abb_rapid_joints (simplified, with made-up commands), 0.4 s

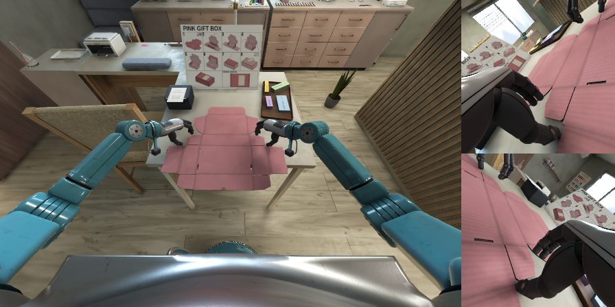R joints 37 29 -33 87 57 -45 -24, 583 -141 805, 22 21 -95, 69 66 31, 52, tips 18 11 124, 21 78 125, 4 78 125. L joints 38 36 -34 84 68 -42 -30, 588 198 806, 23 -21 -95, -71 64 -31, 52, tips 18 -11 125, 21 -77 125, 4 -78 126. Torso joints 279. Base. Head 0 56. Camera 149 0 1322, 56 0 -83, 0 -100 0
T_ROB_R: MoveAbsJ [36.5,28.7,-33.0,86.6,57.3,-44.8,-23.8], v10, fine, tool0;
T_ROB_R: g_MoveTo 52.0;
T_ROB_R: Set_thumb [17.8,10.8,124.0];
T_ROB_R: Set_index [21.1,77.5,125.4];
T_ROB_R: Set_middle [4.2,78.1,125.1];
T_ROB_L: MoveAbsJ [37.6,36.3,-34.1,84.2,68.5,-41.6,-29.5], v10, fine, tool0;
T_ROB_L: g_MoveTo 51.9;
T_ROB_L: Set_thumb [18.1,-10.8,124.5];
T_ROB_L: Set_index [21.1,-77.4,125.4];
T_ROB_L: Set_middle [4.2,-77.8,125.6];
Set_torso [279.4];
Set_base [0.0,0.0,0.0];
Set_head [0.1,55.9];

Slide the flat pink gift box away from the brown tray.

T_ROB_R: MoveAbsJ [36.5,28.4,-33.1,85.9,57.7,-44.3,-24.6], v10, fine, tool0;
T_ROB_R: g_MoveTo 48.1;
T_ROB_R: Set_thumb [14.4,15.8,124.9];
T_ROB_R: Set_index [21.0,77.7,125.5];
T_ROB_R: Set_middle [4.2,78.3,125.2];
T_ROB_L: MoveAbsJ [37.4,36.0,-34.2,83.4,69.0,-41.1,-30.6], v10, fine, tool0;
T_ROB_L: g_MoveTo 47.4;
T_ROB_L: Set_thumb [14.6,-14.6,125.0];
T_ROB_L: Set_index [21.0,-78.1,125.8];
T_ROB_L: Set_middle [4.3,-77.7,125.6];
Set_base [0.4,0.0,0.0];
Set_head [0.0,55.9];
